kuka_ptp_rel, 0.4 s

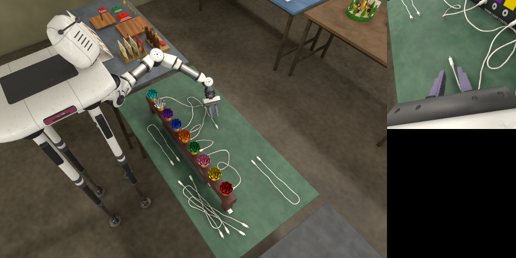R joints -23 96 121 78 23 49 91, 762 -260 858, -23 -66 -71, -94 33 0, 28. Torso joints 680. Base. Camera 53 -1069 2248, 32 47 -82, 81 -58 -2

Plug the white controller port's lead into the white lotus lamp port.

PTP_REL {A1 0.45, A2 -0.33, A3 0.18, A4 0.19, A5 0.17, A6 -0.92, A7 -0.41}
